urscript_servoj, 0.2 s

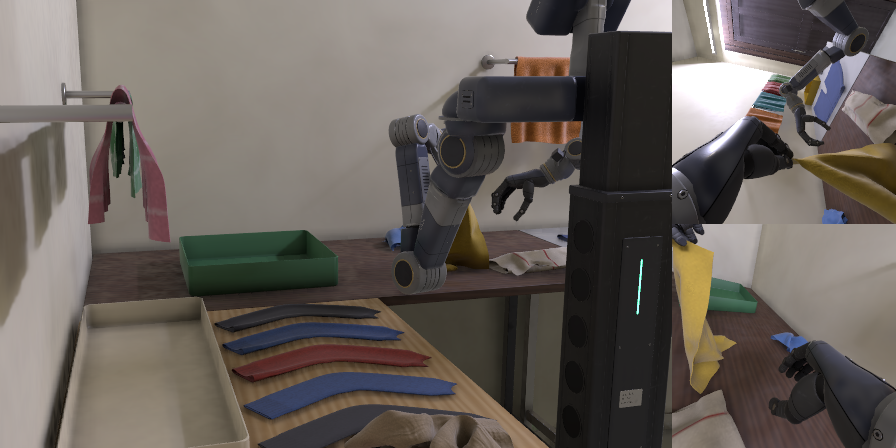R joints 38 40 -41 97 69 -83 -15, 500 -93 126, -6 41 -91, 70 67 25, 40, tips 15 19 124, 21 74 126, 4 74 126, -13 75 122, -28 77 109. L joints 25 30 -4 136 75 -100 -55, 384 103 264, 69 -32 -65, 2 91 -42, 0, tips 14 -44 125, 21 -56 127, 4 -47 126, -13 -47 121, -28 -49 109. Torso joints 474. Base. Camera -1263 833 468, 95 -25 -19, -25 -97 0
servoj([0.6597, 0.7029, -0.7116, 1.6863, 1.2026, -1.4544, -0.2559]) # right
rq_move(148) # right
set_thumb([0.015, 0.019, 0.124]) # right
set_index([0.021, 0.074, 0.126]) # right
set_middle([0.004, 0.074, 0.126]) # right
set_ring([-0.013, 0.075, 0.122]) # right
set_little([-0.028, 0.077, 0.109]) # right
servoj([0.4312, 0.5197, -0.0706, 2.3809, 1.3009, -1.7431, -0.9517]) # left
rq_move(255) # left
set_thumb([0.014, -0.044, 0.125]) # left
set_index([0.021, -0.056, 0.127]) # left
set_middle([0.004, -0.047, 0.126]) # left
set_ring([-0.013, -0.047, 0.121]) # left
set_little([-0.028, -0.049, 0.109]) # left
set_torso([0.474])
set_base([0.000, 0.000, 0.0000])

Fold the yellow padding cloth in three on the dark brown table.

servoj([0.6697, 0.6481, -0.7132, 1.7430, 1.1645, -1.4552, -0.1376]) # right
servoj([0.4503, 0.5506, -0.0532, 2.3565, 1.3329, -1.7600, -0.9494]) # left
set_thumb([0.017, -0.066, 0.117]) # left
set_index([0.020, -0.041, 0.121]) # left
set_middle([0.005, -0.042, 0.123]) # left
set_ring([-0.013, -0.048, 0.121]) # left
set_base([0.000, 0.000, 0.0001])
